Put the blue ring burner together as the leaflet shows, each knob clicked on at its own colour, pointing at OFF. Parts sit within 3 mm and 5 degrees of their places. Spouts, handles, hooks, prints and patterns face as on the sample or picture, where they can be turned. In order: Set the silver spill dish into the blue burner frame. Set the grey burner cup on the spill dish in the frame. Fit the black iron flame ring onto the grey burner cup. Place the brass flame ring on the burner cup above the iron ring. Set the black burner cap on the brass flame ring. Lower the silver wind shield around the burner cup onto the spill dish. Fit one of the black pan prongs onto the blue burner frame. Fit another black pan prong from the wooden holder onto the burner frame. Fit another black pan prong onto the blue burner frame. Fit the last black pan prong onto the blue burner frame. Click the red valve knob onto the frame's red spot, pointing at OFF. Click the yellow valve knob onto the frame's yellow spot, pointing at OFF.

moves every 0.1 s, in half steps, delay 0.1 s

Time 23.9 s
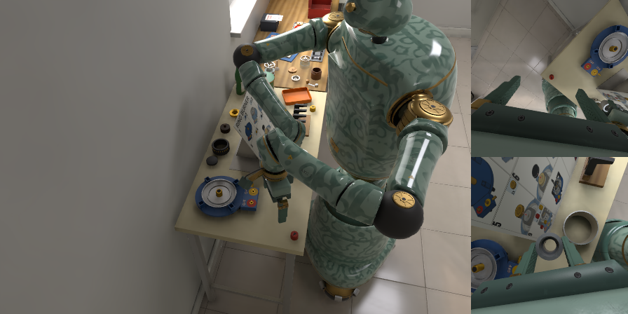C548 R517747469484590541593499537047e498665505 L511707392500600500474500597110e566652344

R412500433498460500500e510486469
R404500443498460500500e507486478
R397500453498460502500e504488489
R393500462498460502500
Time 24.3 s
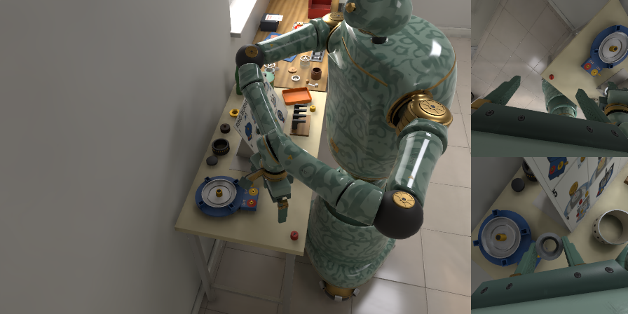C548 R500747457475590536580499560047e500663500 L511707392500600500474500597110e566653344

R393504470498460500500
R390506473498460500500
R392516477498462502500
R401526479498462502500
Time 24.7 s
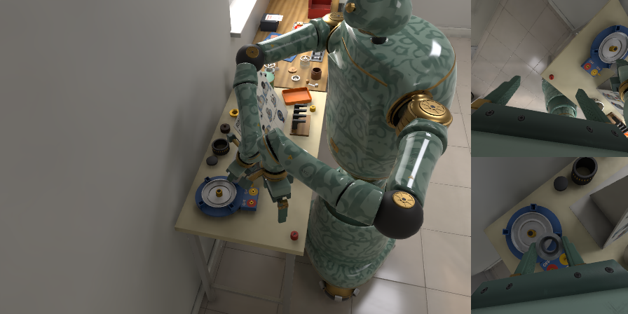C548 R475749450465590526557499582047e500663499 L511707392499600500474500597110e566653344

R429534485498470502500
R459536493498478502500
R483524498500488500500
R494510501500494500500
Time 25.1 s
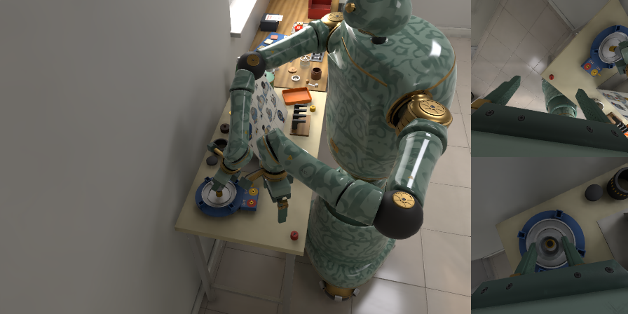C548 R465755447461590519543500590047e501668498 L511707392500600500474500597110e566653344

hold
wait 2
R502500502
hold
R502506500
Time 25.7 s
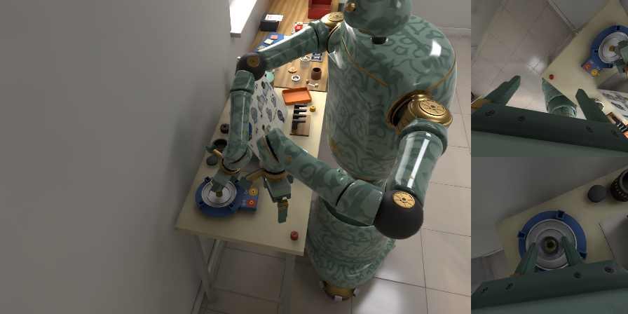C548 R465755447460590518542500591047e501669499 L511707392500600500474500597110e566653344

R502514498500500502500
R502520498
R502522500
R500524500
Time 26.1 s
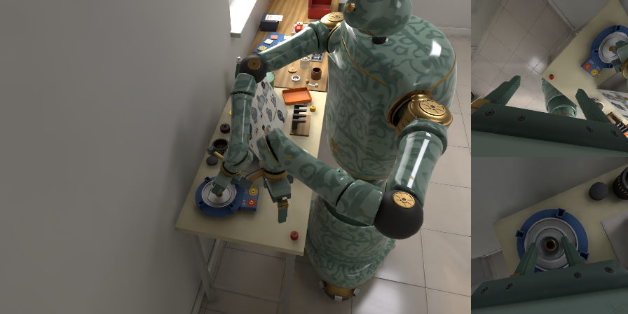C548 R465758447460590519542500591047e502671497 L511707392500600500474500597110e566653344

R500526502
R502522502
R502518502
R502510502
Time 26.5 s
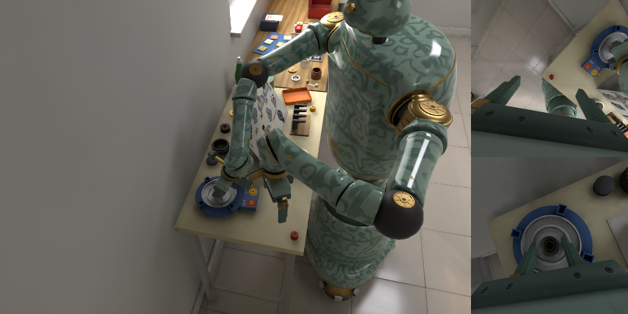C548 R465764447460590518542500591047e503675496 L511707392500600500474500597110e566653344

hold
hold
R500504502500502500516
hold
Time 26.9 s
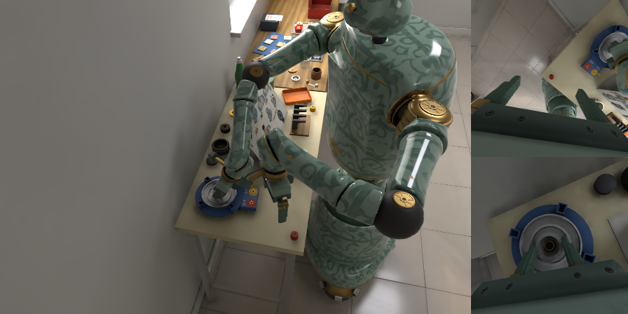C548 R465764447459589519542500591047e503676496 L511707392500600500474500597110e566653344

hold
hold
R502496500
R500486500
R500470502
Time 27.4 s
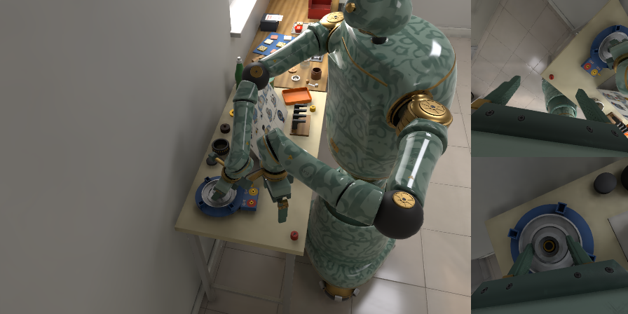C548 R465765447459589519543500590063e504677496 L511707392500600500474500597110e566653344

R500450508498506498500
R499436515497512495500
R495418526496520491500
R496406536494528489500
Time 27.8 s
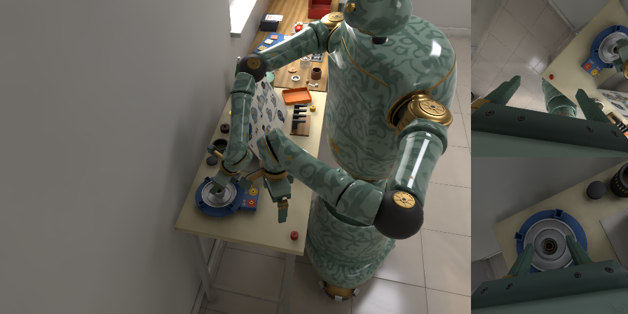C548 R465756448462590519546501589063e501669499 L511707392500600500474500597110e566653344

R495400544494532489500e479438554
R494402548494532489506
R493408559494532489500
R493422571492532490507
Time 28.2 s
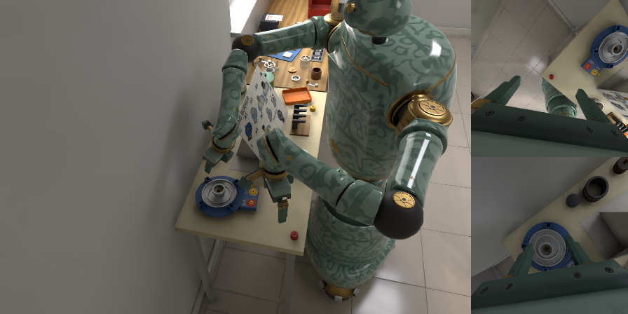C548 R463733458474594522566501575069e496653513 L511707392500600500474500597110e566653344

R495448587492534490500
R496476601492534492506
R499494607490532492500
R501500608490532492506
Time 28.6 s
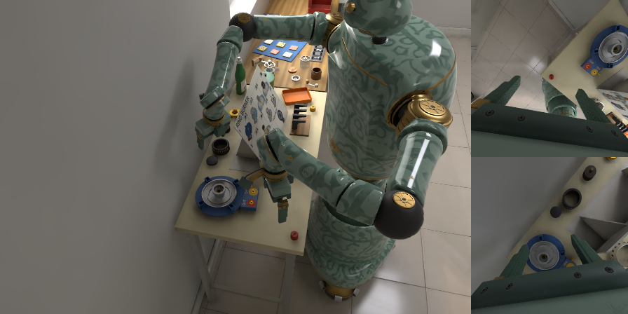C548 R462725474484597520580501560082e495649528 L511707392500600500474500597110e566653344

R505510605490532492500
R508522601490532494506
R508550584489532494500
R508576566489532494500
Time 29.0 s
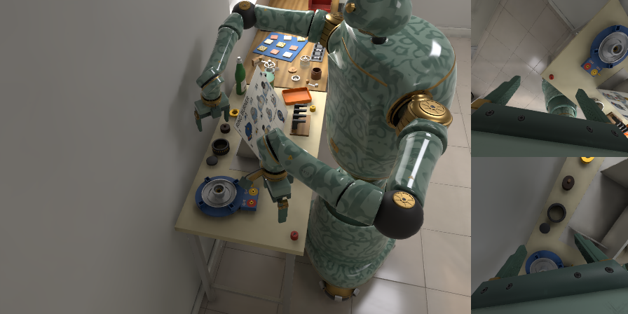C548 R463727496493599515592501540094e498650550 L511707392500600500474500597110e566653344

R506592548489530496500
R506598536489532496500
R506600527487530499500
R505594521487528499500
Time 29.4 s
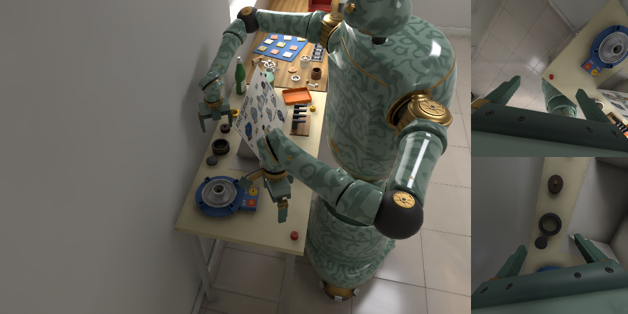C548 R465748508500600506599499514094e502666562 L511707392500600500474500597110e566653344

R503572514492522500500
R502548508494514501500
R500522502496506501500
R502506500498502500500
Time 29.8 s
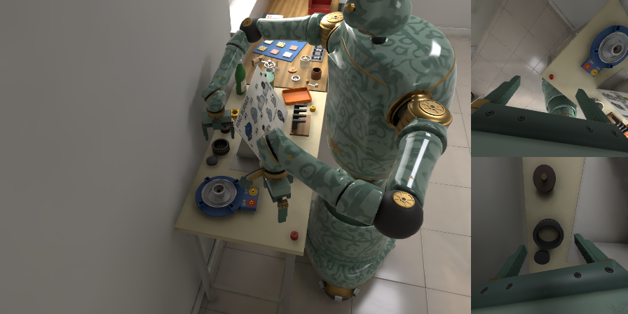C548 R465761511500600501600500501094e503672563 L511707392500600500474500597110e566653344

R502500500
hold
hold
R498512500
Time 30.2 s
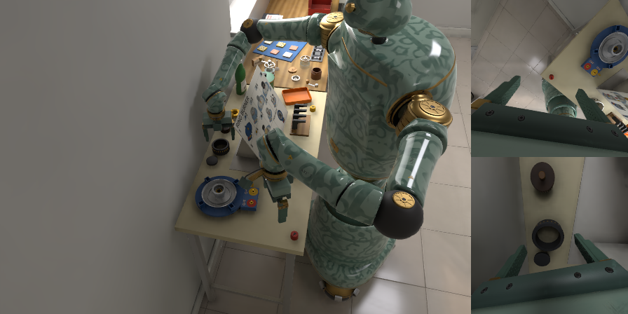C548 R465762511500600500600500500094e503673563 L511707392500600500474500597110e566653344

R496524501
R498536500
R498540500
R500538500
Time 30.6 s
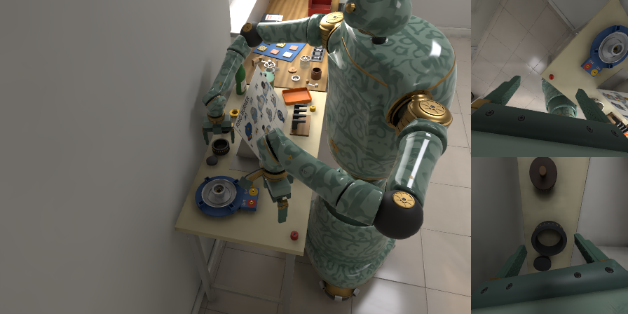C548 R464769511500600500600500500094e503677561 L511707392500600500474500597110e566653344

R500528500
R500514500
hold
hold
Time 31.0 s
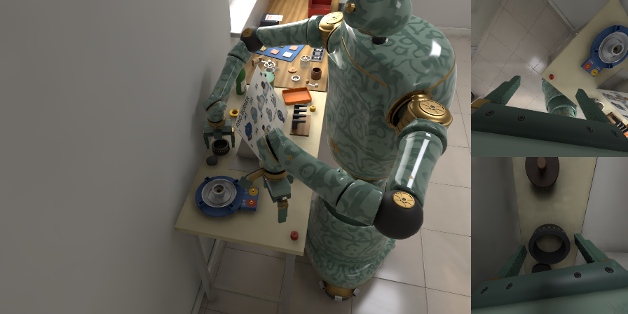C548 R464773511500600500600500500094e503679559 L511707392500600500474500597110e566653344

R502500500500500500460
R500500500500500500460
R500500500500500500460
R500498502500500500490
R500498502500500500490
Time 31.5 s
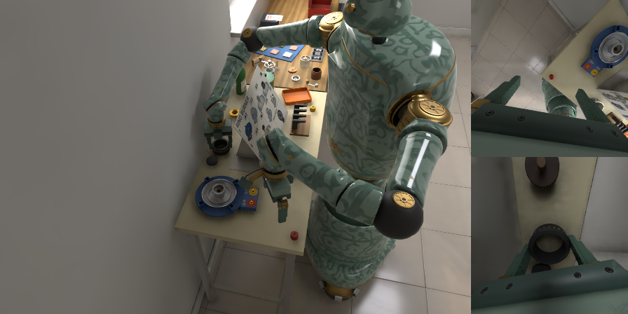C548 R464773511500600500600500500072e503679559 L511707392500600500474500597110e566653344

R500498502500500500490
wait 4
R500484500
R501468496500502500500
R499440486
R499416478500504500500
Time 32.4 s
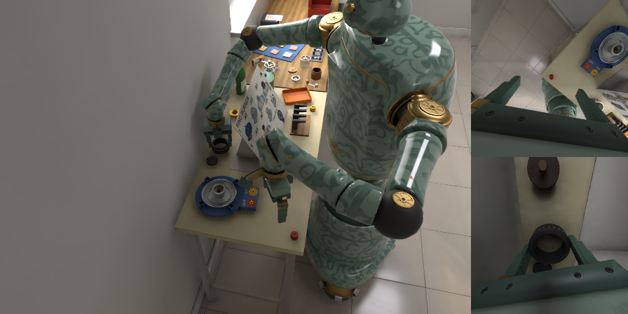C548 R464769511500600500600500500072e503676561 L511707392500600500474500597110e566653344

R500402471500504500500
R500396465500506500500
R500396461500506500500
R498398455500506500500
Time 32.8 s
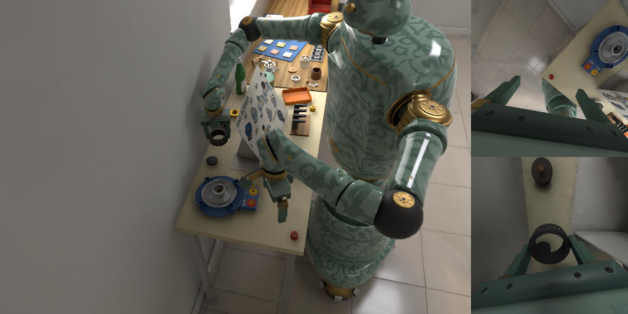C548 R464752505500600500600500497072e502668561 L511707392500600500474500597110e566653344

R499406447500504500500
R498414435500504500500
R500442418500504500500
R499472404500506500500
